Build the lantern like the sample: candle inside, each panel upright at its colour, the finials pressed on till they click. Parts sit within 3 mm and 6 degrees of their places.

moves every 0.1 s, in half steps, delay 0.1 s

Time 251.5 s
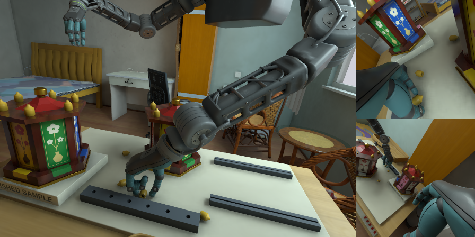C520 R397503457500600500511500401063t515508624i523586625m506586626r490540566e452474543 L484586344500600500600500493015t515474624i515433625m506457574r490460566e581490360

Lt500495500i500505500
L500500498500498500500t500496500i500505500
Lt500496500i500505500
Lt500499499i500503499
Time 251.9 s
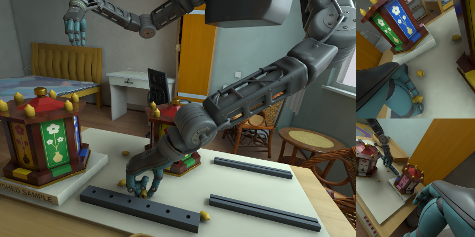C520 R397503457500600500511500401063t515508624i523586625m506586626r490540566e452474543 L483586344499600500600501498007t515469624i516438626m506457574r490460566e582490360

Lt500493498i501507497m500500498r500500499
L500498500t501488496i502512495m500500497r500500497
L500488498t501485496i502513496m500500497
L503476494m500500497r500500497
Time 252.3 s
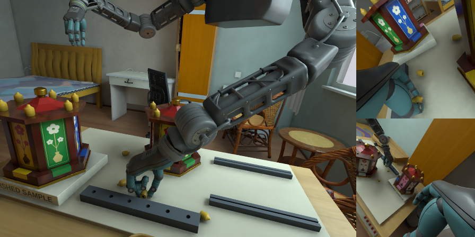C520 R397503457500600500511500401063t515508624i523586625m506586626r490540566e452474543 L484586344499600500600501498005t515468624i516440625m506456573r490460564e582490360

L503460490502500498500i502512496m500500497r500500497
L504442486506500499500t502487496i502513495m500500497
L504416482512500500500m500500497r500499497
L508394483516500500500e535454460
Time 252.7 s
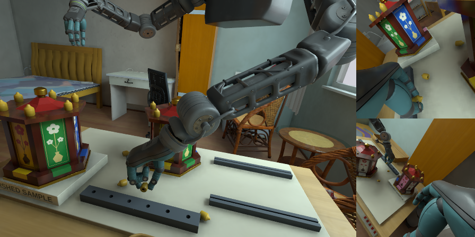C520 R397503457500600500511500401063t515508624i523586625m506586626r490540566e452474543 L484578342499600501600501498004t515467624i516440625m506456569r490460561e586487357

L510384487522500501500m500500497r500499497e535450462
L511382495530500500500
L515388512540500499500m500500497r500499498
L519400527551500498500
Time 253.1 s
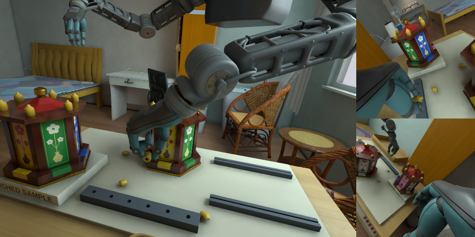C520 R397503457500600500511500401063t515508624i523586625m506586626r490540566e452474543 L486553340499598518600501498004t515467624i516440625m506456566r490458557e594477349

L525426542561500498500i502513496m500499498r500499499
L525452554567502499500
L529480560571504499500
L530498562573504497500
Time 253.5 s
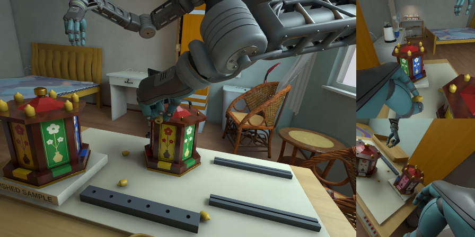C520 R397503457500600500511500401063t515508624i523586625m506586626r490540566e452474543 L492535350501582557600501498005t515467624i516440625m506455564r490457556e598475348

L533512559571502497500
L535522555571502497500
L536528549569504497500
L533528541565504496500
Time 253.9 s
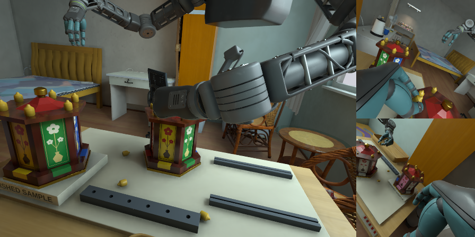C520 R397503457500600500511500401063t515508624i523586625m506586626r490540566e452474543 L499535363504542591600501496005t515467624i516440625m506455563r490457556e596485355

L525522527553502497500
L516516514539502497500e467520520
L507508505520502499500e477508507
hold
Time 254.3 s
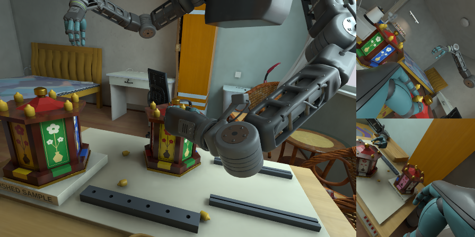C520 R397503457500600500511500401063t515508624i523586625m506586626r490540566e452474543 L505539370506503600600501494005t515467624i516440625m506455563r490457556e588493362

hold
hold
hold
L498504500501500492500
L498506500500500486500
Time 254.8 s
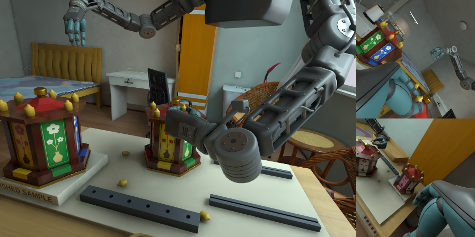C520 R397503457500600500511500401063t515508624i523586625m506586626r490540566e452474543 L505539370507500600600501493005t515467624i516440625m506455563r490457556e587493362

L498508500499500490500
L498506500
L498506500
L500508500
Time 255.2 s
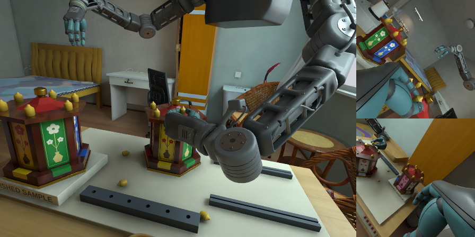C520 R397503457500600500511500401063t515508624i523586625m506586626r490540566e452474543 L504540370507500600600495493005t515467624i516440625m506455563r490457556e587493362

L502510500
L500510500
L500510500
L500510500
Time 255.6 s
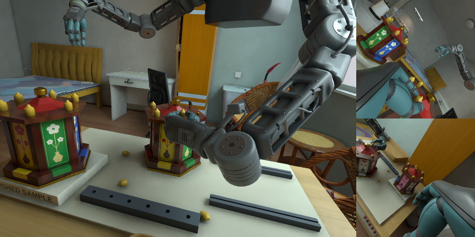C520 R397503457500600500511500401063t515508624i523586625m506586626r490540566e452474543 L505542370507500600600495493005t515467624i516440625m506455563r490457556e585493363

L500508500
hold
hold
hold
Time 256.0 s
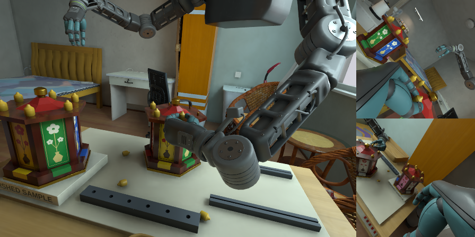C520 R397503457500600500511500401063t515508624i523586625m506586626r490540566e452474543 L504544370507500600600495493005t515467624i516440625m506455563r490457556e584494364

Lt501494498i501507498
L500502500t500501500i500501500
Lt500502500i500498500
Lt500504500i500496500
Lt500505500i499494500m500500502r500501502
L501498496m500499504r500501505
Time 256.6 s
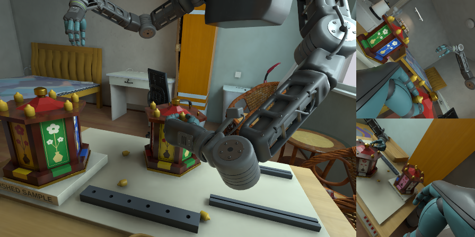C520 R397503457500600500511500401063t515508624i523586625m506586626r490540566e452474543 L504544370507500600600495493009t515470624i516437625m506455563r490457556e583494364

L499488480t500502500i500497500m500501506r500501505
L496478465498500500500m500501504r500501506
L498476471480500501500m500502505r500501505
L499480490457502503500m500501504r500501504
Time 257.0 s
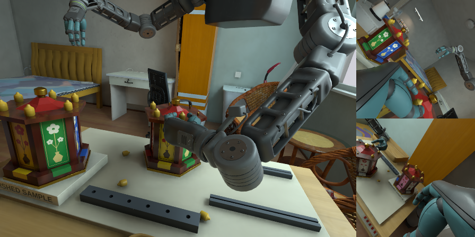C520 R397503457500600500511500401063t515508624i523586625m506586626r490540566e452474543 L504542366507500600600495493015t515474624i515432626m506456569r490459562e582492362

L502480502443508505500
L501478508436512508500m500500502
L501476510432514509500m500499502e561444462
L504478513432514509500e555440465
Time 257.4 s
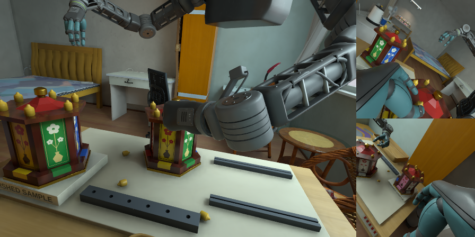C520 R397503457500600500511500401063t515508624i523586625m506586626r490540566e452474543 L504539365511539592599495491014t515474624i515432626m507457573r490460566e596485355

L506478515434516512500
L510480517436518514500
L512484520435518516500
L514488520435516518500
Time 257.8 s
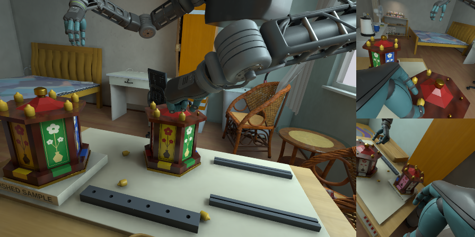C520 R397503457500600500511500401063t515508624i523586625m506586626r490540566e452474543 L506536367514579559598497481015t515474624i515432626m507456574r490460566e607473348

L516492518439516520500
L516498516443516521500
L512506514454512516500
L507510511466506512500
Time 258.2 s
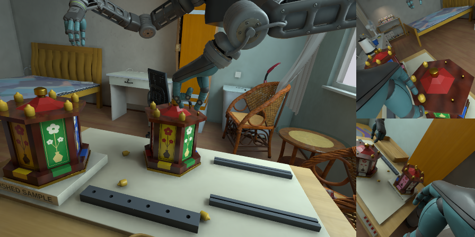C520 R397503457500600500511500401063t515508624i523586625m506586626r490540566e452474543 L509535369505599516596499471015t515474624i515432626m507456574r490460566e615464346

L503508504481504508500
hold
hold
hold
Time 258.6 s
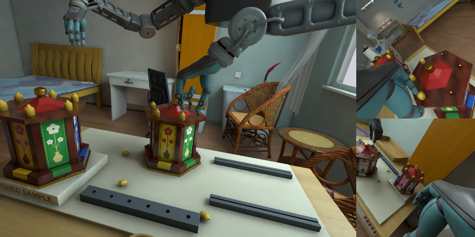C520 R397503457500600500511500401063t515508624i523586625m506586626r490540566e452474543 L510537370499600499595501468015t515474624i515432626m507456574r490460566e618463347

L500502502
L502504502
L502506502
L502506500500498500500
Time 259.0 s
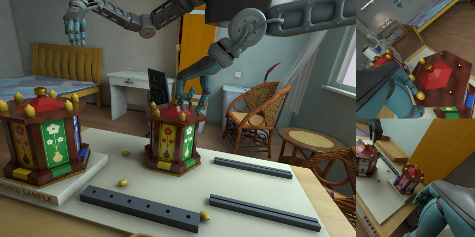C520 R397503457500600500511500401063t515508624i523586625m506586626r490540566e452474543 L510537370499600500595500467015t515474624i515432626m507456574r490460566e618463347

L502510500500498498500
L504514501
L506520503501500496500
L510524503501500494500i499499500
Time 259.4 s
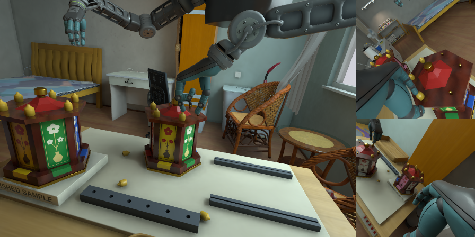C520 R397502457500600500511500401063t515508624i523586625m506586626r490540566e452474543 L510538370499600500595501468014t515474624i516434625m507456574r490460566e618463347

L514530502
L516534502499500492500i499497501
L520538505499500490500i499495502
L520544505499500490500i499494503
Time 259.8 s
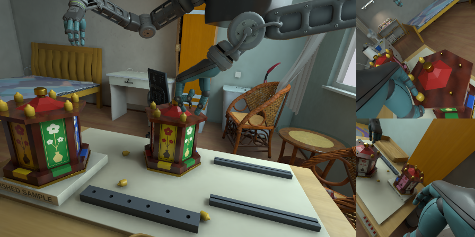C520 R397502457500600500511500401063t515508624i523586625m506586626r490540566e452474543 L509539370500600500595500468012t515474624i515437623m507456574r490460566e617464347

L522544505i499492503
Li498490504
L524544505i498488504
Li498487504
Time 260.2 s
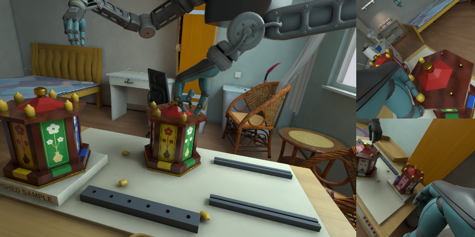C520 R397503456500600500511500401063t515508624i523586625m506586626r490540566e452474543 L509539370499600500595501468012t515474624i516439623m507456574r490460566e617464347

Li498486504
L522540505
L516528502499500492500i498486503
L510514499499500496500i499486502
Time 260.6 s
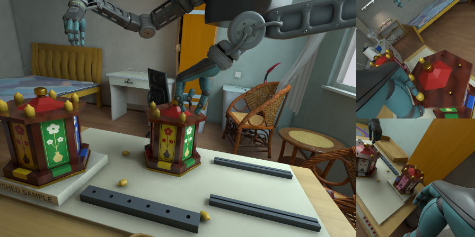C520 R397503456500600500511500401063t515508624i523586625m506586626r490540566e452474543 L510538370499600500595501468013t515474624i515435626m507456574r490460566e618464347

L504502501498500498500
L498492500i500491501
L496486499500500498500i500495500
L492484501500500500500i500507499
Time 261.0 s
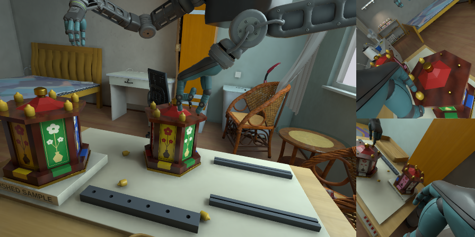C520 R397503457500600500511500401063t515508624i523586625m506586626r490540566e452474543 L510537370499600500595501468020t515474624i514422627m507456574r490460566e618463347

L485496504i500510498
L477506507
L479512507
L485516504i500502500
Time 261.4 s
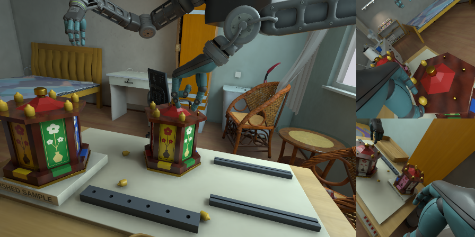C520 R397502457500600500511500401063t515508624i523586625m506586626r490540566e452474543 L506536371499600500595501468015t515474624i515431625m507456574r490460566e616465347

L494522501
L498524502
L502522500
L502516500
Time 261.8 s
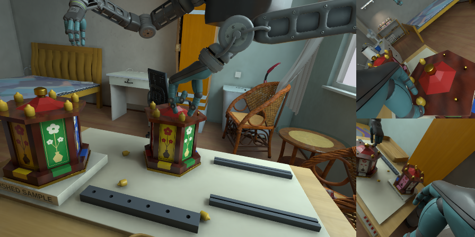C520 R397503457500600500511500401063t515508624i523586625m506586626r490540566e452474543 L505541372499600500595501468015t515474624i515432625m507456574r490460566e614468348

L500508500
hold
hold
L500502500t500497500i500504500
Lt500496500i500506500
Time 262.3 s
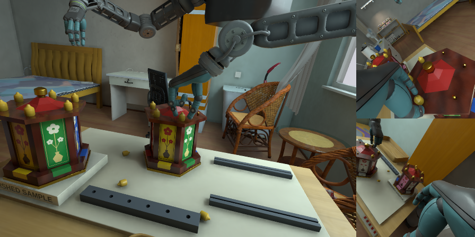C520 R397503457500600500511500401063t515508624i523586625m506586626r490540566e452474543 L505542372499600500595501468014t515474624i515433625m507456574r490460566e613469348

L500502500t500496500i501506500
Lt500496500i501506500
Lt500496500i501506500
Lt500496500i500500499
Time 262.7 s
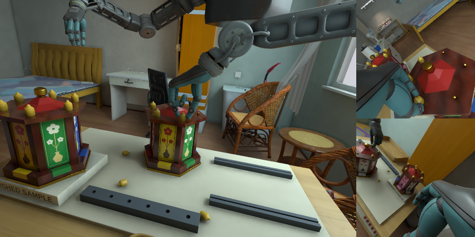C520 R397503457500600500511500401063t515508624i523586625m506586626r490540566e452474543 L505543372499600500595501468007t515469624i516439626m507456574r490460566e613469348

Lt500497499i500505498
Lt501492497i502510496m500500497r500500498
L500498500t502488496i503516495r500500497
L500496500t501487496m500500497
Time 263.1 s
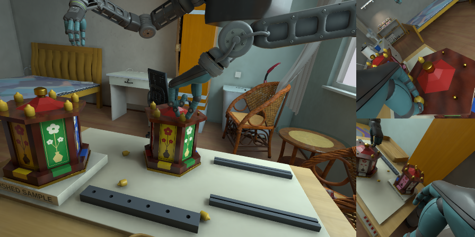C520 R397503457500600500511500401063t515508624i523586625m506586626r490540566e452474543 L505543372499600500595501468005t515468624i516440625m507456573r490460565e613469348

L500494500m500500497r500500497
L500494500m500500497r500500497
Lt501487496m500500497
Lm500500497r500499497
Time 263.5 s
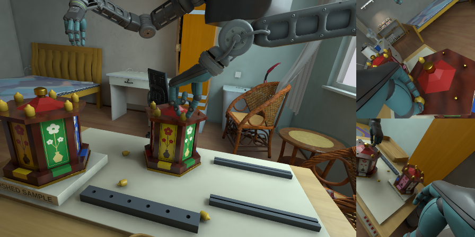C520 R397503457500600500511500401063t515508624i523586625m506586626r490540566e452474543 L505542372499600500595501468005t515468624i517441625m507456569r490460561e613469348

hold
Lm500500497r500499497
Lt501490497i501510497
L500502498t500497499i500503499m500500501r500500501
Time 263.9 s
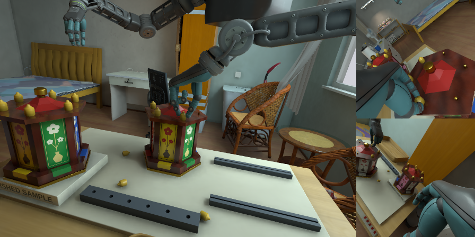C520 R397503457500600500511500401063t515508624i523586625m506586626r490540566e452474543 L505542372499600500595501468005t515468624i517441625m507456566r490458557e613469348

L500506498t500501500i500499500
Lt500503500i500497500
Lt500505500i500496500
Lt500508500i499491500m500501503r500501503
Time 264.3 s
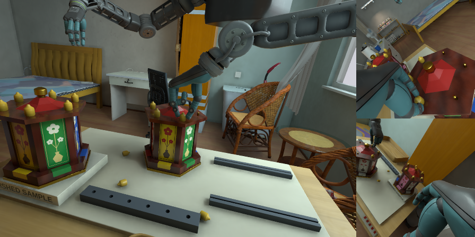C520 R397503457500600500511500401063t515508624i523586625m506586626r490540566e452474543 L505542371499600500595501468008t515470624i516438626m507456567r490459559e613469348

L500498500t500505500m500501505r500501505
L500480500i499495500m500500505r500501505
L498462498500496500500m500500502r500500504
L498464484500480500500m499500502
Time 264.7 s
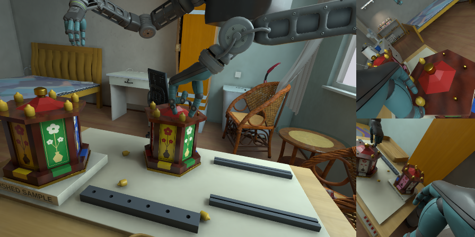C520 R397503457500600500511500401063t515508624i523586625m506586626r490540566e452474543 L505540371499600500595501468018t515476624i515430626m507456572r490460564e614468348

L496480465500460498500
L495502445500444498500m500500502r500500501
L496516425498434498500e503512506
L501530417501430496500e499520510
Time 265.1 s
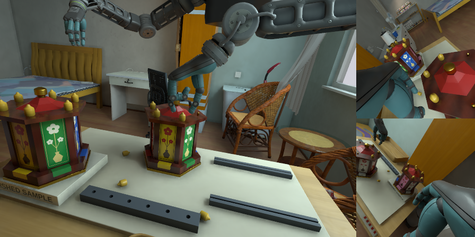C520 R397503457500600500511500401063t515508624i523586625m506586626r490540566e452474543 L504537362501600500600499501018t515476624i515430626m506457574r490460566e616467348

L503538418501428496500e494530513
L508546422500428498500
L513550429500428498500
L520556436502428496500
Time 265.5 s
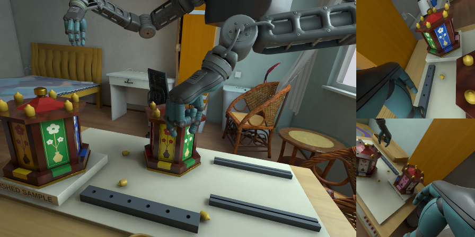C520 R397503457500600500511500401063t515508624i523586625m506586626r490540566e452474543 L505546345503600502586497552018t515476624i515430626m507457574r490460566e615473351

L523558445502430496500
L528560453502430496500
L533562462502428498500
L538562471502428498500
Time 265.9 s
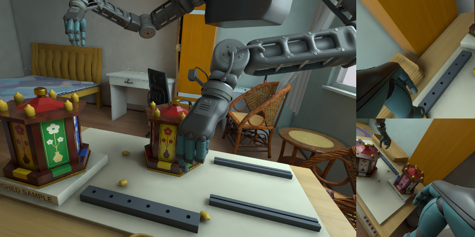C520 R397503457500600500511500401063t515508624i523586625m506586626r490540566e452474543 L511558333503600507547493588018t515476624i515430626m507457574r490460566e611483357

L541562479502430498500e476540533
L542558489502430498500e474536531
L539552497502434498500
L528538502502446498500
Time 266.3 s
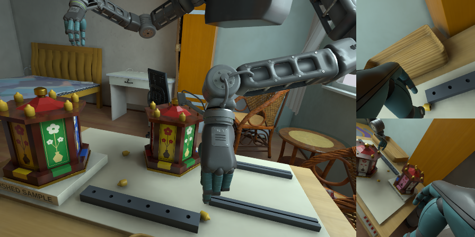C520 R397503457500600500511500401063t515508624i523586625m506586626r490540566e452474543 L519571329499600510496490599018t515476624i515430626m507457574r490460566e606492364

L516522502500460500500
L506508501500480500500
hold
L500500500
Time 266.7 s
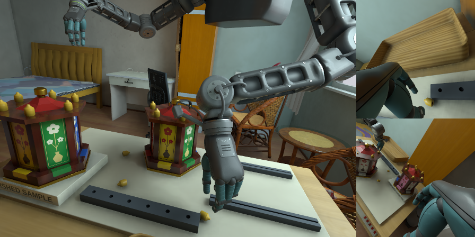C520 R397503457500600500511500401063t515508624i523586625m506586626r490540566e452474543 L523575330497599510472489595018t515476624i515430626m507457574r490460566e603497369

L500500500500500500500
L498502500
L490508497500498500500
L483514492
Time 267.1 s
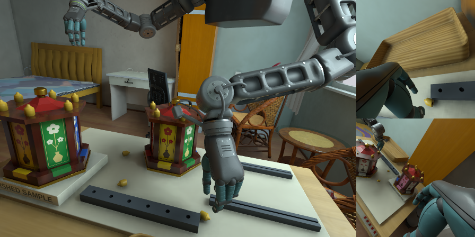C520 R397503457500600500511500401063t515508624i523586625m506586626r490540566e452474543 L522576329497599510472489595018t515476624i515430626m507457574r490460566e602497369

L487516494500498500500
L494516499
L500518502
L500520502
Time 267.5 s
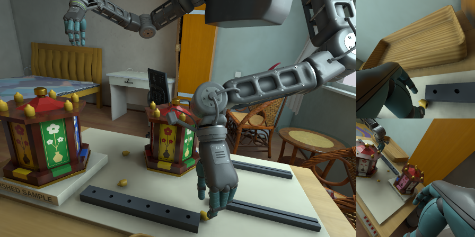C520 R397503457500600500511500401063t515508624i523586625m506586626r490540566e452474543 L520579329497599510471489595018t515476624i515430626m507457574r490460566e598498370

L500528502
L499536504
L499526504
hold
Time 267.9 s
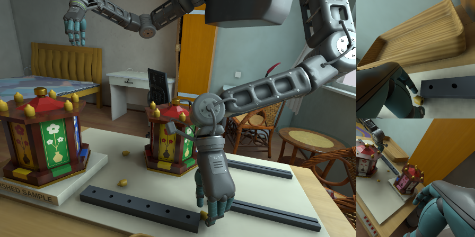C520 R397503457500600500511500401063t515508624i523586625m506586626r490540566e452474543 L520586329497599511471489595018t515476624i515430626m507457574r490460566e596500372

hold
L500500500
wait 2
L500502500t500496501i500506500
L500502502502500500500
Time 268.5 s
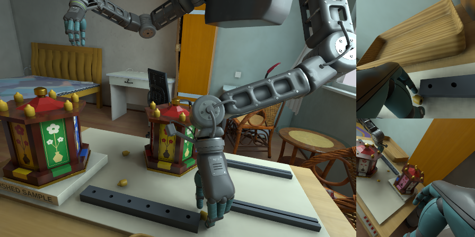C520 R397503457500600500511500401063t515508624i523586625m506586626r490540566e452474543 L520586329497599510470489595018t515476624i515430626m507457574r490460566e596500372

L500502502t500495500i500506500
Lt500494500i500507500
Lt500494500i501507500
Lt500499499i500504499
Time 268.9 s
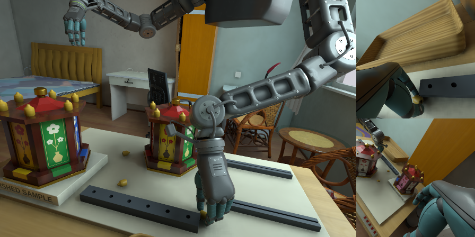C520 R397503457500600500511500401063t515508624i523586625m506586626r490540566e452474543 L520586329497599511470489595010t515471625i515436626m507457574r490460566e596500372

Lt500494498i501508497m500500499r500500499
Lt501488496i502513495m500500497r500500497
Lt502484495i503515495
L500500500m500500497r500500497
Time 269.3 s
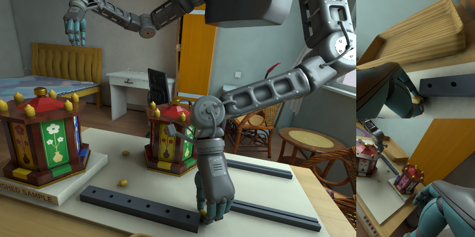C520 R397503457500600500511500401063t515508624i523586625m506586626r490540566e452474543 L520586329497599511470489595008t515471624i515438625m507456572r490460564e596500372

L502492500m500500497r500500497
L504482501t501486496m500500497
L515472506500510500500t501488497i501513496m500500497r500500497
L532468518500522500500t501492498i500508498m500500497e561476480
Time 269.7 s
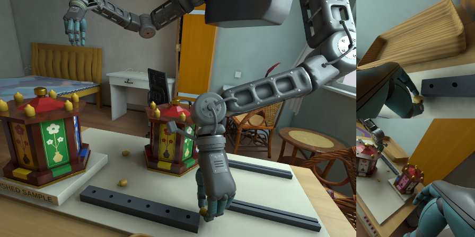C520 R397503457500600500511500401063t515508624i523586625m506586626r490540566e452474543 L520584330497599511471488595008t515470624i516438626m507456569r490460561e597500372

L558474536500534500500t501494498i500507498m500500497r500499497e590462477
L578482554500544500500t501493498m500500497e607448480
L591490564500550500500t501491498i502509497m500499498
L594496567500550500500t501489498i502511497m500499498r500499499
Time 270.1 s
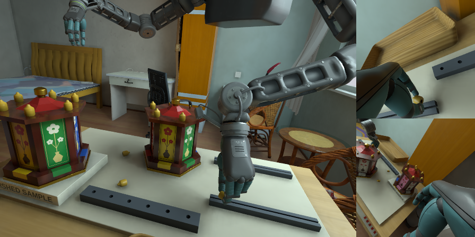C520 R397503457500600500511500401063t515508624i523586625m506586626r490540566e452474543 L534579339500599511499489599009t516470624i515438626m507456565r490459558e615492367

L594500567502550500500t501488497i502512497r500499499
L592504566502550500500t501486496i502513496m500500499r500499499
L591510564500552500500t501485495i502515495m500500499r500499499
L585516559500552500500t500490497i501511497e537430481
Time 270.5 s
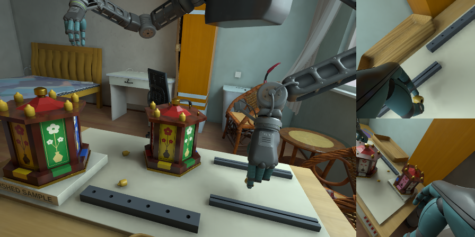C520 R397503457500600500511500401063t515508624i523586625m506586626r490540566e452474543 L555579353504599509536490593008t516470624i516438626m507455564r490457556e634476364

L563524542502542500500t500494499i501507498
L535528523502530500500i501507498m500500501r500500501
L515524512500518500500
L504516502500506500500r500501501
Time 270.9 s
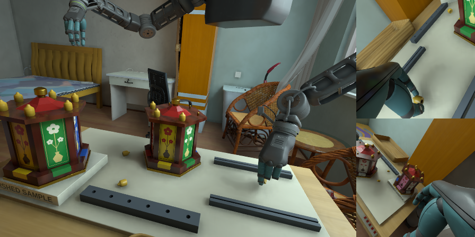C520 R397503457500600500511500401063t515508624i523586625m506586626r490540566e452474543 L567584361507599508561490579009t515471625i515438626m507455563r490457556e639466362

L500510498m500500501r500501501
L500506498
L500504500
L500504500
